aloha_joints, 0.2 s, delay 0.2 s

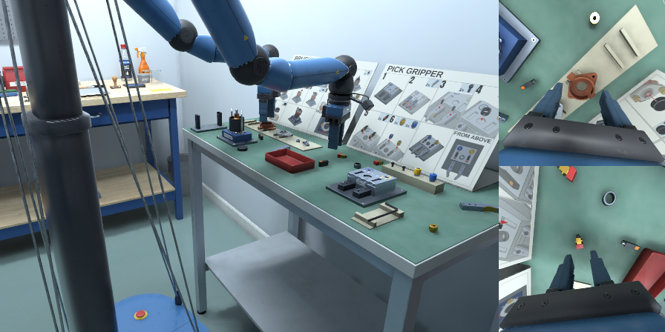R joints 9 24 68 1 -92 -117, 575 -294 43, 0 1 -100, -95 -31 0, 32. L joints -16 39 46 0 -84 -48, 626 56 56, 0 0 -100, 90 43 0, 70. Torso joints 843. Base. Camera -353 -926 380, 63 69 -36, 74 -67 1
[-0.285, 0.672, 0.803, 0.000, -1.471, -0.843, 0.75, 0.162, 0.423, 1.186, 0.011, -1.612, -2.050, 0.35, 0.843, 0.000, 0.000, 0.000]

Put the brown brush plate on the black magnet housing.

[-0.285, 0.674, 0.799, 0.000, -1.470, -0.843, 0.75, 0.169, 0.435, 1.160, 0.001, -1.597, -2.085, 0.35, 0.843, 0.000, 0.000, 0.000]
